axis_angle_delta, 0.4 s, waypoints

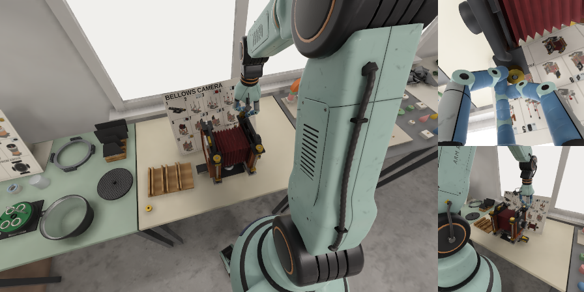R 438 -145 254, 1 -1 -100, 88 47 0, 13, tips 0 -12 143, -15 7 130, -9 -11 138. Base. Camera 32 174 771, 50 -26 -83, -46 -89 0

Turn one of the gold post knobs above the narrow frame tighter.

position: 0.4 0.4 0.2; rotation: -0.06 -0.04 -1.00 2.1; gripper: 1.7; thumb: 0.0 2.3 -1.3; index: -0.2 -1.6 -0.4; middle: 2.7 0.1 -1.5
base: 0.0 0.0 0.0
